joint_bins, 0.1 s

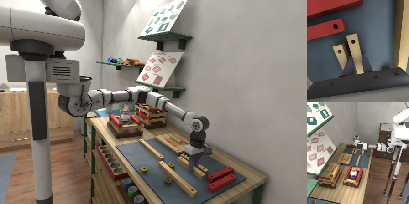R joints -16 93 102 93 87 78 13, 712 -272 24, 0 0 -100, -100 0 0, 23. Torso joints 645. Base. Camera 116 -753 490, 55 80 -21, 83 -55 9

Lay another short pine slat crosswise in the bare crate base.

127 131 126 129 126 130 128 33 128 128 128 128
